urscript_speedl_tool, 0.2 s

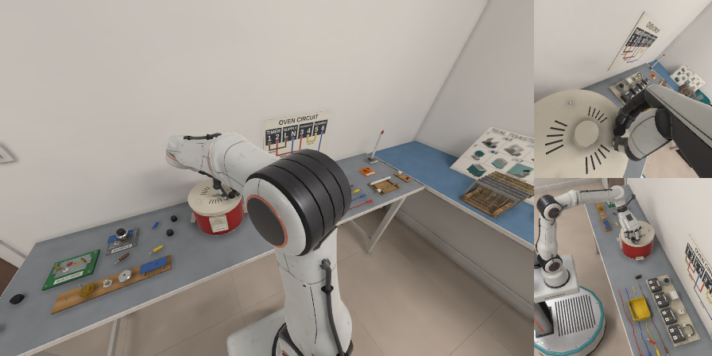R -150 507 553, 1 100 0, 74 -1 67, 27, tips 20 41 176, 34 90 178, 9 90 178, -14 60 80, -31 59 73. Camera 682, 0 61 79, 100 0 0

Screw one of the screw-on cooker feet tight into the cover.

speedl(in_tool([0.000, 0.000, 0.000, 0.00, 0.00, 0.00]), a=5)
rq_move(192)
set_thumb([0.000, 0.000, 0.000])
set_index([0.000, 0.000, 0.000])
set_middle([0.000, 0.004, 0.002])
set_ring([0.000, -0.013, 0.025])
set_little([-0.001, -0.006, 0.020])
